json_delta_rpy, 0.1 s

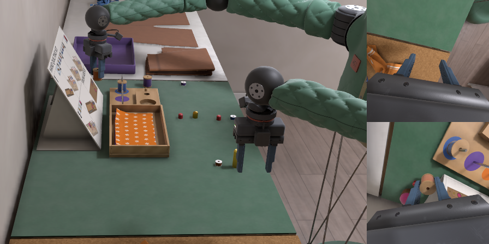R 934 -492 74, 1 0 -100, -55 84 0, 33. L 650 429 183, 0 0 -100, -99 11 0, 59. Camera 1134 1622 891, -22 -88 -43, -97 22 6

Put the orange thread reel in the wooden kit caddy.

{"right": {"position": {"x": -0.3, "y": 0.7, "z": 12.9}, "rotation": {"roll": 0.0, "pitch": -0.1, "yaw": 0.5}, "grip": 0.21}}
